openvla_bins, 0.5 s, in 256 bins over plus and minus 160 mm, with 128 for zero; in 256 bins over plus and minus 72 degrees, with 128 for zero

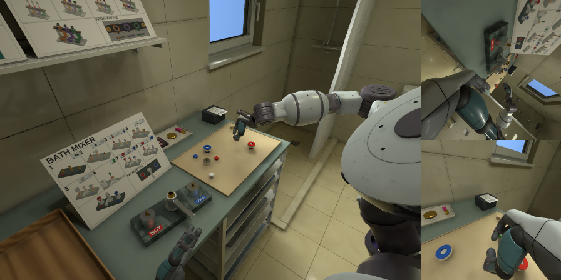R 125 -19 1122, -41 74 53, 8 -55 83, 11, tips 24 36 133, 26 80 135, 9 54 93. L -52 254 575, 50 -82 27, 3 -30 -96, 119, tips 21 14 152, 30 -130 154, 6 -130 154. Base. Camera 1504, -1 -83 -56

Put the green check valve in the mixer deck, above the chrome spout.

163 119 160 132 147 157 23 128 128 128 128 128 128 128 128 128 128 128 128 128 128 128 255 128 128 128 128 128 128 128 128 128 128 128 128
